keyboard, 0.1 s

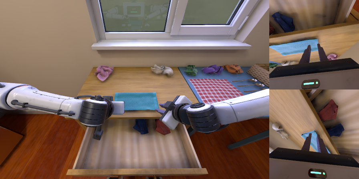R 136 426 284, -17 77 62, -65 39 -65, 24. L -104 416 297, 1 77 63, -100 1 1, 30. Base. Head 0 45. Camera 1290, 0 71 71, 100 0 0

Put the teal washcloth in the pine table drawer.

R> d4 r6 k2 e3 z4 L> a2 r8 k1
